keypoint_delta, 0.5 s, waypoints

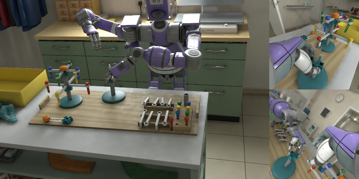R -266 630 1679, 14 93 -35, 35 -38 -86, 45, tips 15 17 124, 21 77 125, 4 77 125, -12 77 122. L -201 790 1600, -43 79 44, 71 -1 70, 36, tips 15 -21 124, 23 -72 125, 6 -72 125, -10 -42 56. Base. Camera 934, -4 48 88, 100 9 0

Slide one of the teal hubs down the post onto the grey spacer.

R501500501496502502500498495t500500500i500500500m500500500r500500500 L503523502483501487507500505t501488497i499505499m500506498r500500501 B500500500
